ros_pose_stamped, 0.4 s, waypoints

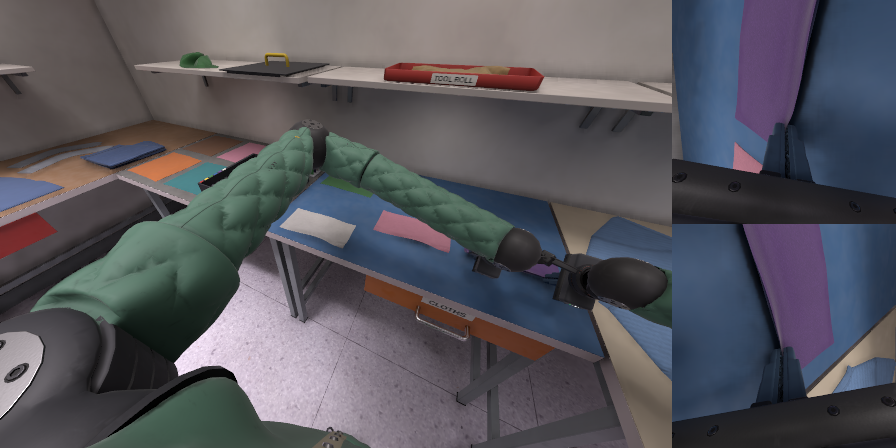R 683 -338 778, 64 -2 -77, 77 -7 64, 2. L 695 -169 779, 64 -2 -77, -76 7 -64, 2. Base. Camera 139 30 1273, 69 31 -65, 41 -91 -1
right_pose: {position: {x: 0.6829, y: -0.3377, z: 0.7782}, orientation: {x: 0.690, y: 0.639, z: 0.243, w: 0.238}}
right_gripper: {position: 0.0019}
left_pose: {position: {x: 0.6951, y: -0.1694, z: 0.7786}, orientation: {x: -0.638, y: 0.690, z: -0.239, w: 0.245}}
left_gripper: {position: 0.0017}
base: {forward: 0.0000, left: 0.0000, turn_left: 0.000}

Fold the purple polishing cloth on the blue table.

right_pose: {position: {x: 0.6828, y: -0.3377, z: 0.7784}, orientation: {x: 0.689, y: 0.639, z: 0.243, w: 0.238}}
right_gripper: {position: 0.0037}
left_pose: {position: {x: 0.6961, y: -0.1680, z: 0.7791}, orientation: {x: -0.638, y: 0.690, z: -0.239, w: 0.245}}
left_gripper: {position: 0.0000}
base: {forward: 0.0001, left: 0.0000, turn_left: 0.000}
